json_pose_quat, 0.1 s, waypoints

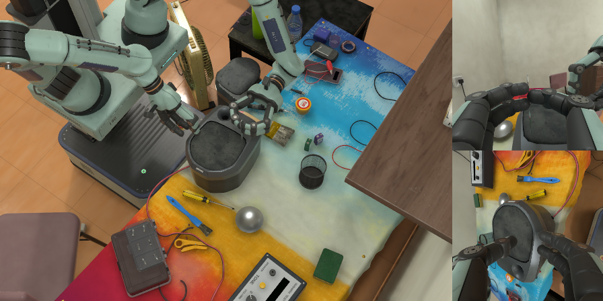R 470 -107 878, 55 2 -84, -84 -3 -55, 40, tips 0 -32 177, 15 31 178, -15 30 178. L 622 -34 922, 4 -100 6, -100 -4 0, 0, tips 0 11 158, 15 -7 160, -15 -7 160. Camera 1104 -688 2341, -30 35 -89, 82 58 -4
{"right": {"position": [0.470, -0.107, 0.878], "rotation": [0.203, -0.691, 0.665, -0.199], "gripper": 0.040, "thumb": [0.000, -0.032, 0.177], "index": [0.015, 0.031, 0.178], "middle": [-0.015, 0.030, 0.178]}, "left": {"position": [0.622, -0.034, 0.922], "rotation": [0.505, 0.492, -0.476, 0.525], "gripper": 0.000, "thumb": [0.000, 0.011, 0.158], "index": [0.015, -0.007, 0.160], "middle": [-0.015, -0.007, 0.160]}}

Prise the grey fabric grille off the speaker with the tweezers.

{"right": {"gripper": 0.041, "middle": [-0.015, 0.031, 0.179]}, "left": {"position": [0.622, -0.035, 0.922], "rotation": [0.505, 0.492, -0.477, 0.525], "thumb": [0.000, -0.012, 0.141], "index": [0.015, 0.014, 0.143], "middle": [-0.015, 0.012, 0.148]}}
